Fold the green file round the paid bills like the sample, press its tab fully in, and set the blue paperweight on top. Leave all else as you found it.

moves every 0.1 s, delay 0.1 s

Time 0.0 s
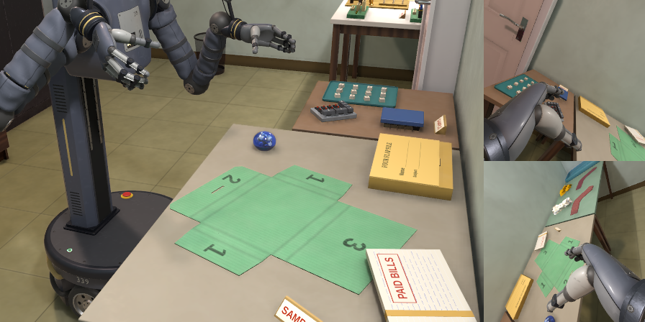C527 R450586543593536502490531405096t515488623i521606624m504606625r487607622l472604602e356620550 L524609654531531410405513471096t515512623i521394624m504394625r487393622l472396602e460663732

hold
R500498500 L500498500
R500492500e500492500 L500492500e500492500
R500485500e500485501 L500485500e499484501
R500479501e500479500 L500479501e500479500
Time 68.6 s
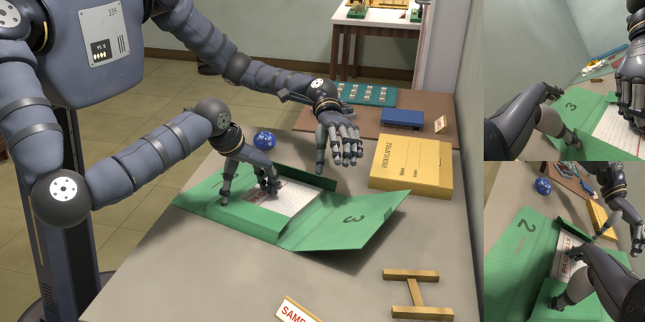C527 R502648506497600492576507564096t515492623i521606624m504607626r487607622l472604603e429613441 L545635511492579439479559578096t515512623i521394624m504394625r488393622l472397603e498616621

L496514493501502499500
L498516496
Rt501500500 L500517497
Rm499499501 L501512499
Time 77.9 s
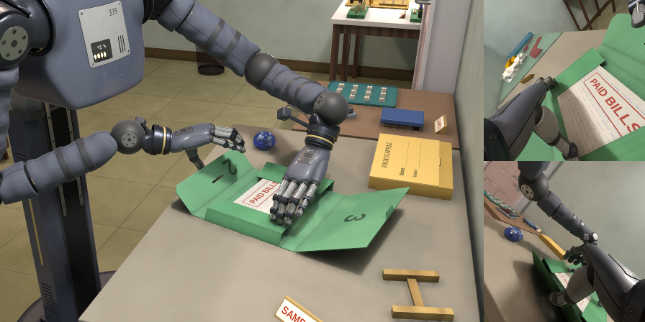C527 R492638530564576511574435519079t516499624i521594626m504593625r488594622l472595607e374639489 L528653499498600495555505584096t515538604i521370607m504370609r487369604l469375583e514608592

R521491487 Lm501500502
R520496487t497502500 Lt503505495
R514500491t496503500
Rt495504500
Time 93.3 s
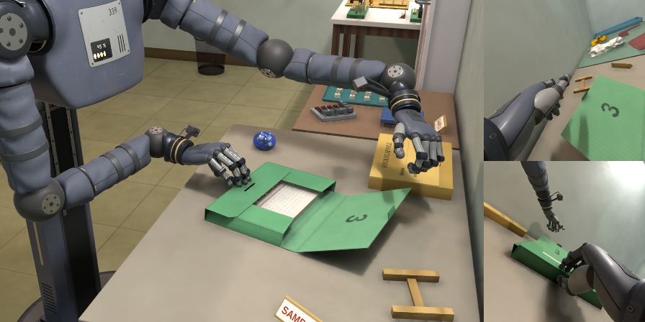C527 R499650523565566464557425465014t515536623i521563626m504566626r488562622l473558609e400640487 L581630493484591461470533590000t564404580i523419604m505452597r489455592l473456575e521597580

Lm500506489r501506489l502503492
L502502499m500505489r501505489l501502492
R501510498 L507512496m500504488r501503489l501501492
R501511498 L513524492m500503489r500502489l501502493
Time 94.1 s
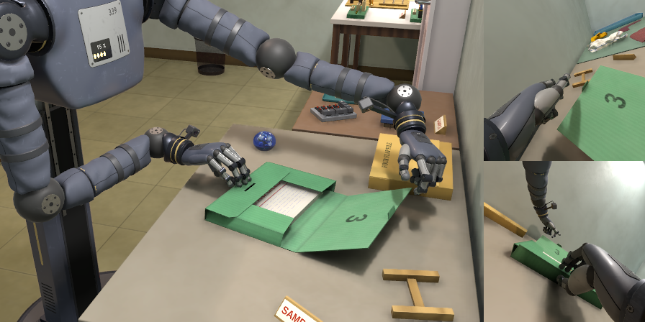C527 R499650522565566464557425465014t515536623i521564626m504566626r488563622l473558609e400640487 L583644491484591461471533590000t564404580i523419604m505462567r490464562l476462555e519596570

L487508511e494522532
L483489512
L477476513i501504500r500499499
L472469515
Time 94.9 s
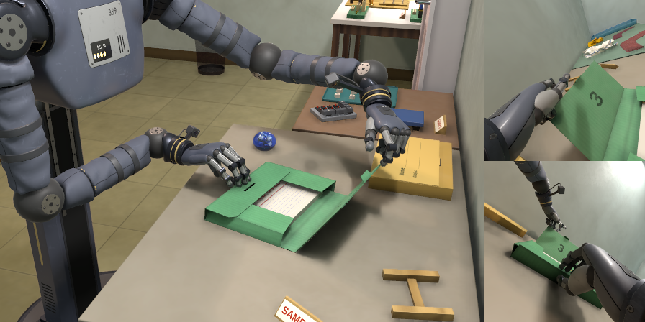C527 R499650523566566463556425465014t515536623i521564626m504566626r488563622l473558609e400640487 L564627504485590460470534589000t564405580i522416604m505460564r490462557l476462554e514604607

L455498527r500500501e483497548
L456508527
R501511498 L458516526
L463523522i500502501
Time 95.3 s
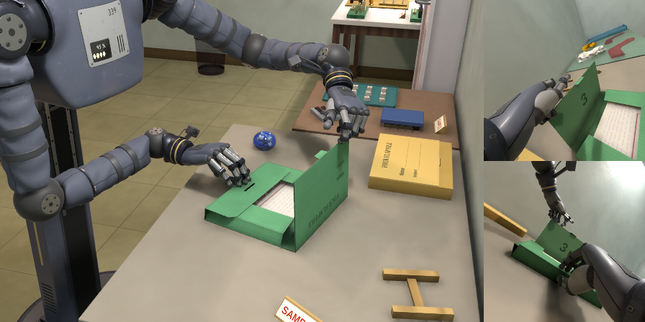C527 R499650523566566463556425466014t515536623i521564626m504566626r488563622l473558609e400640487 L544625516485590460471534589000t564404580i523418605m505460564r490462558l477462554e506603627

L471527517501501501500m501500501r500500502
L489533504502503501500r500500503
L510536488502505500500m501500503
L520534476503508500500m500500503r500500499
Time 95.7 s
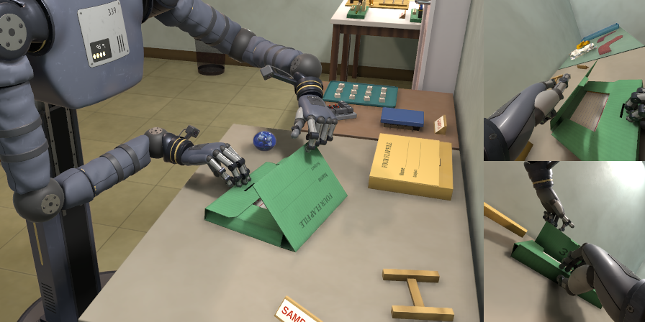C527 R499650523565566463556425466014t515536623i521564626m504566626r488563622l473558609e400640487 L535637521484591462474533591000t564404580i523420605m506460564r490462560l477462554e502606629

L521530472504511499500
L519525471504512497500m499500500r500500499
L518522472504511497500m499500498
L517517473504510497500m498499496
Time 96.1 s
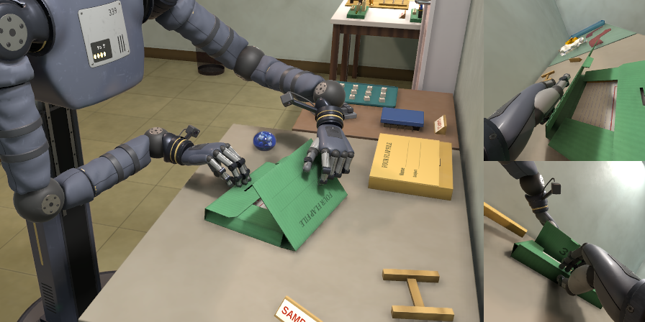C527 R499650523565566463557425465014t515536623i521564626m504566626r488563622l473558609e400640487 L543649509481593470490529595000t564404580i523420605m505460566r490462559l477462555e508611608

L515514475504510497500m500500498
L513514482503507497500
L511516489501503498500
L507512495m500500501
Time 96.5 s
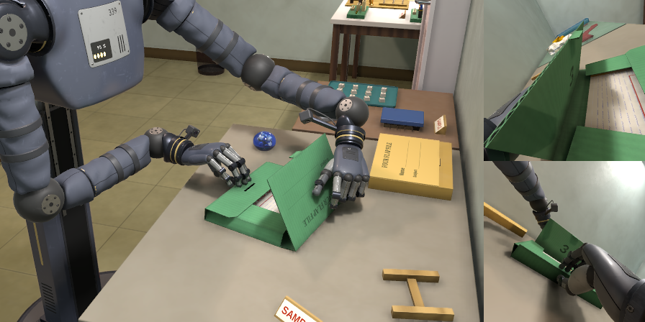C527 R499650523565566463557425465014t515536623i521564626m504566626r488563622l473558609e400640487 L549655500481595477503524597000t564404580i523420605m505460563r490462559l477462555e512611594

L503505498500500500500m500500501
hold
hold
L500505499
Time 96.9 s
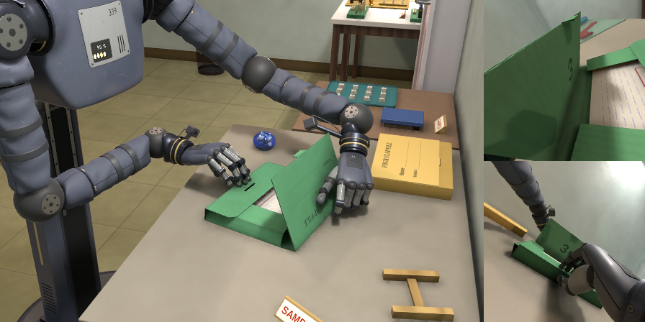C527 R499650523565566463556425465014t515536623i521564626m504566626r488563622l473558609e400640487 L550657499481595477504524597000t564404579i523420605m505460564r490462559l477462555e512611592

L500509498
L500510499
L499508500
L497506502
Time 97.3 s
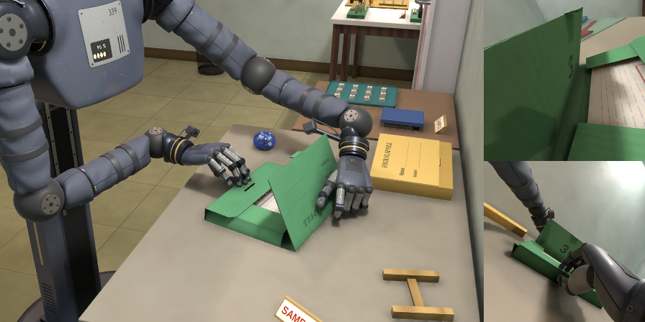C527 R499650523565566463557425465014t515536623i521564626m504566626r488563622l473558609e400640487 L550660499481595477503524597000t563404579i523420605m505460564r490462559l477462555e511612592

L495504503
L494503504
L494502504501501499500
L496501503500501498500t502501500
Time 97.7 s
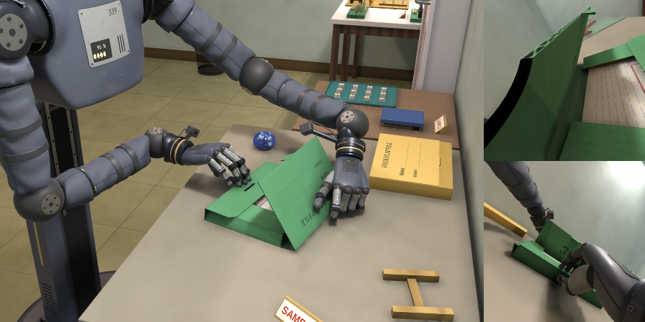C527 R499650523565566463556425465014t515536623i521564626m504566626r488563622l473558609e400640487 L548660500481595477503524597000t562403579i523419604m505460564r490462559l477462555e510613594

L497499503500501496500
L496497503501500495500
L494497504501500495500
L492497505501501495500
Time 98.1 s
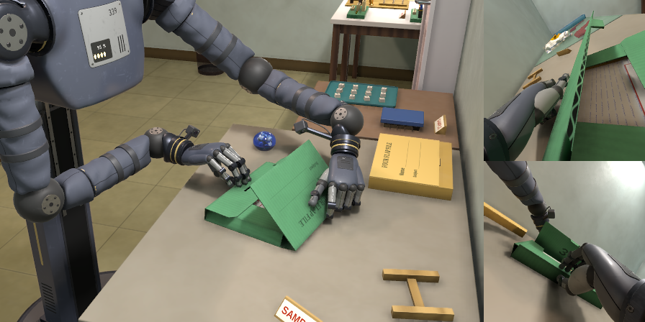C527 R499650523565566463557425465014t515536623i521564626m504566626r488563622l473558609e400640488 L547659501487597477504523597000t562403579i522418605m505460564r490462559l477462554e510613599

L490496505501502496500i501503499
L488497505501502495500t501500500
L488498505501502493500t499500500i502506499
L488499505502502493500e499497514
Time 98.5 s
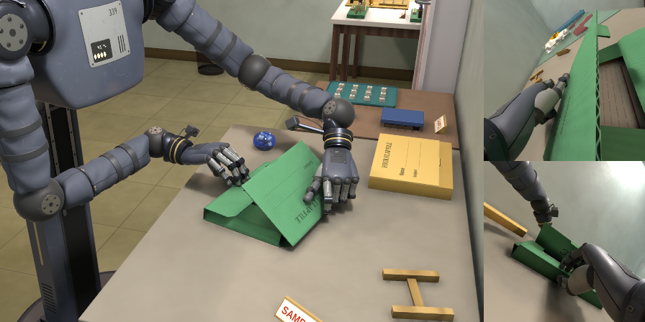C527 R499650523565566464557425465014t515536623i521564626m504566626r488562622l473558609e400640488 L545656503495597478505522597000t563403578i520414606m505460564r490462559l476463554e509612604

L489501505502503494500e499496512
L490504504502503495500l502500500
L492507503
L493508503502502499500
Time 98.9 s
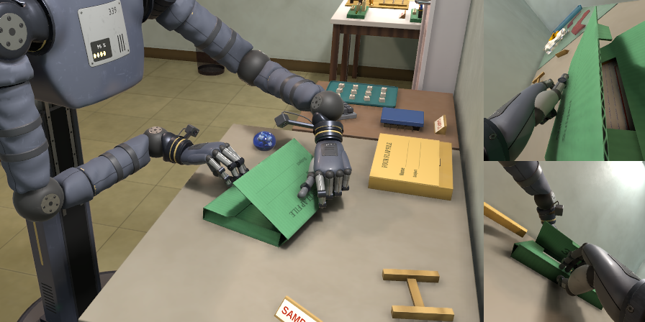C527 R499650523565566464557425465014t515536623i521564626m504566626r488562622l473558609e400640488 L543654504504598479507521597000t562403579i520415605m505460564r490462559l478462554e509611607

hold
L498508501
L500507500
L501506499
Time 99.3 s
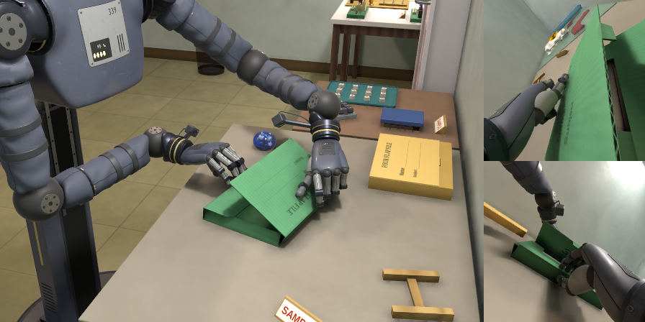C527 R499650523565566464557425465014t515536623i521564626m504566626r488562622l473558609e400640488 L543654504504598478507521597000t561402578i521416604m505460564r490462559l478462554e509611607

L502506499502502500500t501501501
Lt502502501
L500505500
hold
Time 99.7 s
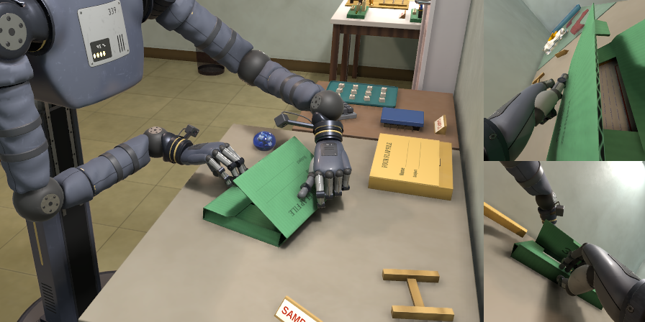C527 R499650523565566464557425465014t515536623i521564626m504566626r488562622l473558609e400640488 L543654504504598479508521598000t561402578i522417605m505460564r490462559l478462554e509611606

hold
L497507502
L494508504501502500500
L492509505
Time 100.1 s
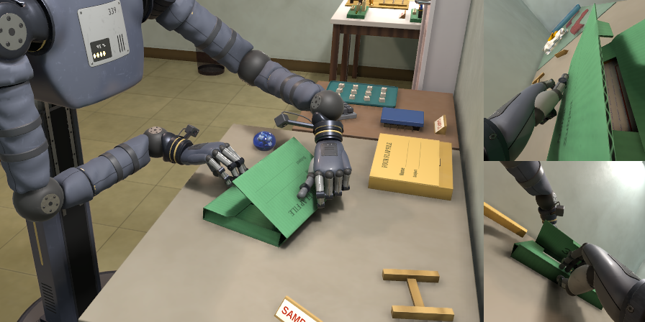C527 R499650523565566464557425465014t515536623i521564626m504566626r488562622l473558609e400640488 L543654504504598479508521597000t562403578i521417604m505460564r490462559l478462554e509611607

L491509505
L491510505
L493511504
L495511503
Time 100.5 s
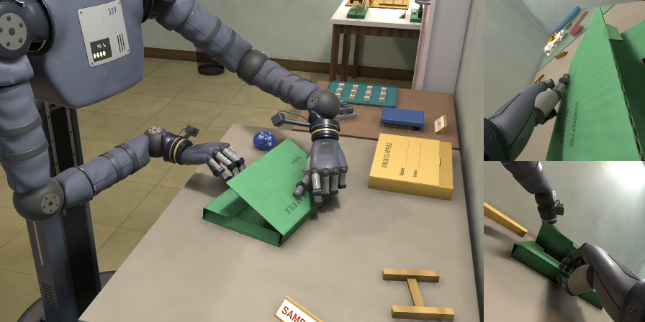C527 R499650523565566464557425465014t515536623i521564626m504566626r488562622l473558609e400640488 L541653505504597478509522597000t563404579i521417603m505460564r490462559l478462554e508611609

hold
hold
hold
hold
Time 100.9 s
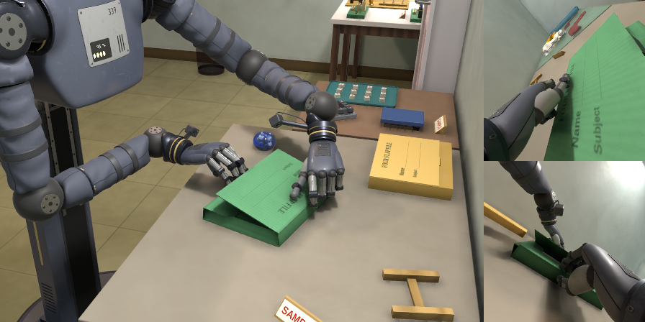C527 R499650523565566464557425465014t515536623i521564626m504566626r488562622l473558609e400640488 L540655505503598479509521597000t563404579i522419604m505460564r490462559l479462554e508611609

R501501500500500500500 L501501500500500500500
hold
R502502499t500502499i500494498 L501502500
R501503499r500499500
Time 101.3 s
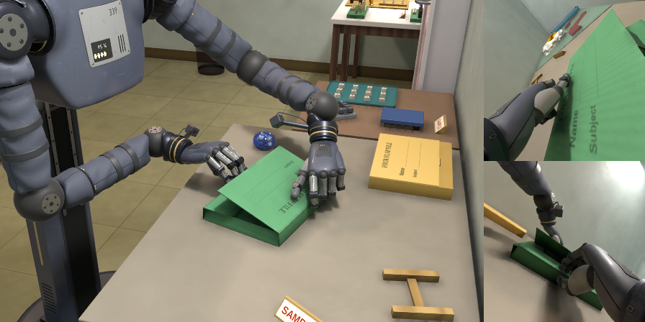C527 R499649523566566463556425466014t515534623i521561626m504564626r488561622l473558609e400640488 L541655505503598479509521597000t563404579i522419604m505460564r490462559l478462554e508611609

hold
R501506499
R501512497 L499502501502501500500
R502517496 L499502501502502500500
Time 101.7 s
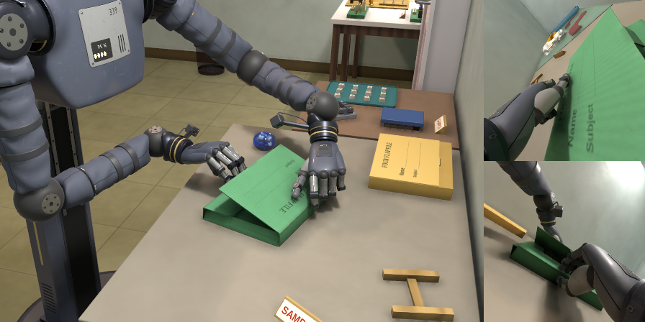C527 R499649523566566463556425465013t515534623i521561626m504564626r488561622l473558609e400640488 L541655505504598479509521597000t563404579i522419605m505460564r490462559l478462554e508611608

R502516496 L501502499
L504502497
R503515496r500498499
hold
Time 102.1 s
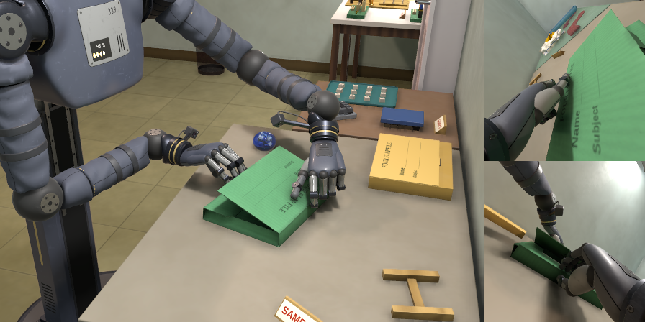C527 R499650523567564463555423466014t515536622i522563626m504566626r488563622l473558609e400640488 L541654505503598480510519598000t563404579i522420605m505460564r490462559l478462554e509611607

Rr500499499
hold
Rr500499500 L501502500501500499500
L503501499500500495500
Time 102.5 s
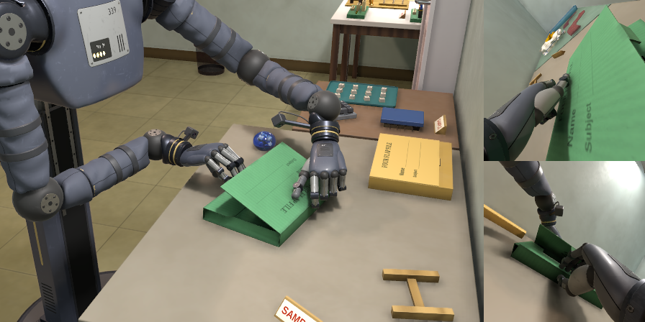C527 R498650523567564463555423466014t515537622i522564626m504567626r488563621l473558609e400640488 L541654505504598481510519598000t563404579i522420605m505460564r490462559l478462554e509611607

L504501498499501490500
L503501499499501489500
L502501499499500489500
L502502499500500490500
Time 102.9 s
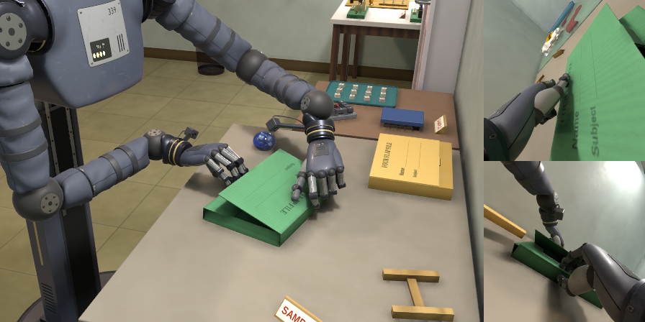C527 R498650523567564463555423466014t515537622i522564626m504567626r488564622l473558609e400640488 L543654504519596479513519597000t563403579i522420605m505460564r490462559l478462554e508611610

L502502499500500492500
L501502500500500493500t501501501
L500502500500500494500
L500502501500500496500
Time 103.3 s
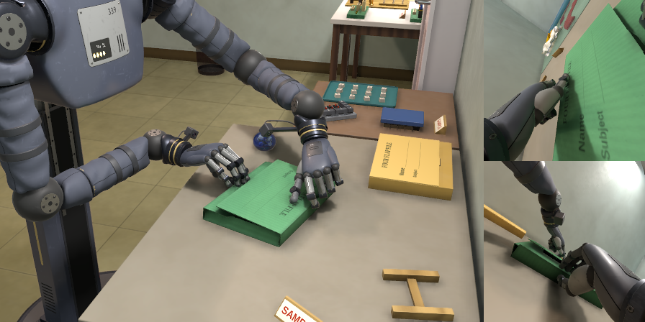C527 R499650523567564463554423466014t515537622i522564626m504567626r488564622l473558609e400640488 L543653504530593478515518597000t562403578i522420605m505460564r490462559l478462554e506612611

L500503501500500497500
L500503501500500496500l498500500
L500503501
L500503500501501498500
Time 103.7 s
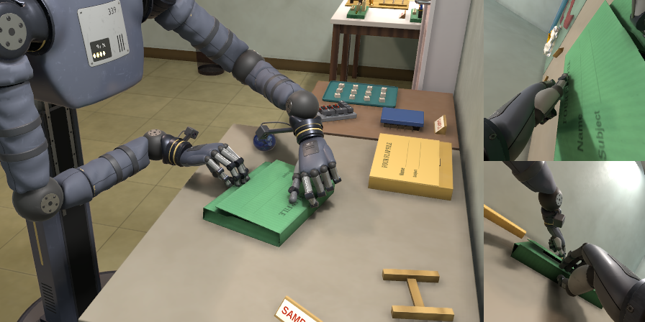C527 R499650523567564463554423466014t515537622i522564626m504567626r488564622l473558609e400640488 L542653505534591477516519597000t561402578i522420605m505460564r490462559l477462554e505612613

hold
hold
Lt503503502
hold
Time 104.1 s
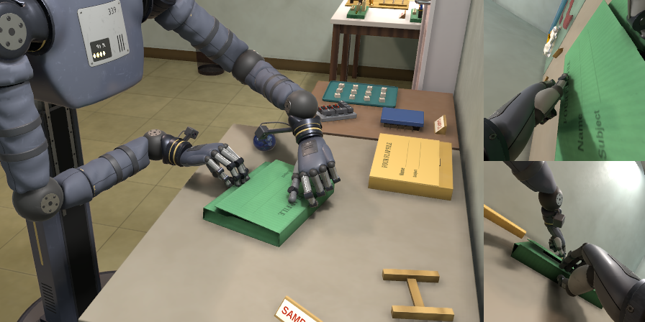C527 R499650523567564463554423466014t515537622i522564626m504567626r488564622l473558609e400640488 L542653505534591477516518597000t561402578i522420605m505460564r490462559l476463554e505612613

L500504500501500499500
L499504501501500498500
L499504501500500497500
L499504501500500496500
L499504501501500496500
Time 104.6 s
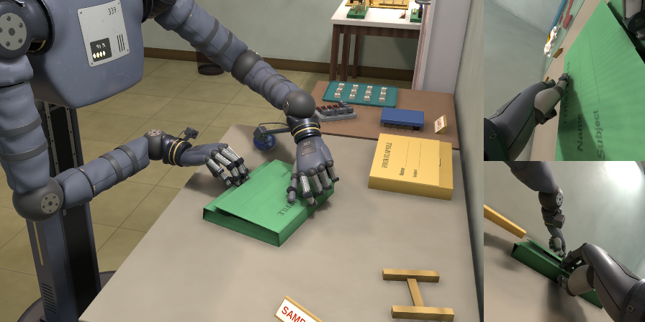C527 R499650523567564463554423466014t515537622i522564626m504567626r488564622l473558609e400640488 L542653505537590476517519597000t561402577i522419606m505460564r490462559l476463554e504613614

hold
hold
L500506500502501507500
L500506499503501515500
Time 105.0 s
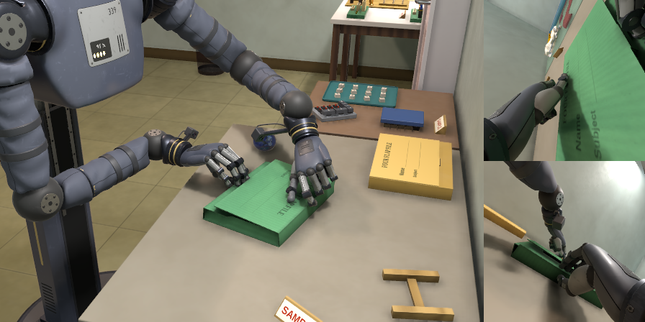C527 R499650523567564463554423466014t515537622i522564626m504567626r488564622l473558609e400640488 L542653505538590476516519597000t560402577i522419606m505460564r490462559l476462554e505612614

L500505499503501517500
L500505500502501516500
L500504500502501516500
L500503500502501515500
